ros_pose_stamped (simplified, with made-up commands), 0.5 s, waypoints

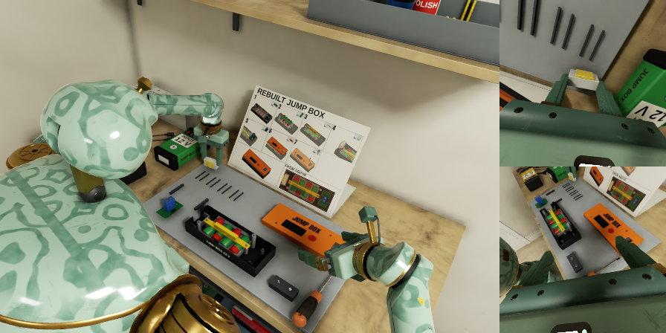R 452 -227 196, 24 78 -58, 95 -30 -1, 110. L 609 326 50, 0 0 -100, -28 96 0, 49. Base. Camera -56 -440 804, 59 52 -61, 69 -72 5
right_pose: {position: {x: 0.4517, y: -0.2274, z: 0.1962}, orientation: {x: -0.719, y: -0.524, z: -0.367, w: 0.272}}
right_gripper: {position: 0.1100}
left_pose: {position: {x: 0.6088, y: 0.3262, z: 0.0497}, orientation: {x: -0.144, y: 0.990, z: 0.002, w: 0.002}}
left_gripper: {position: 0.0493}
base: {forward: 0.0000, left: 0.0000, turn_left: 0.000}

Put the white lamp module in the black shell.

right_pose: {position: {x: 0.4516, y: -0.2275, z: 0.1962}, orientation: {x: -0.719, y: -0.524, z: -0.367, w: 0.272}}
left_pose: {position: {x: 0.5717, y: 0.2923, z: 0.1004}, orientation: {x: 0.013, y: 1.000, z: 0.002, w: 0.004}}
left_gripper: {position: 0.0411}
base: {forward: 0.0001, left: 0.0000, turn_left: 0.000}
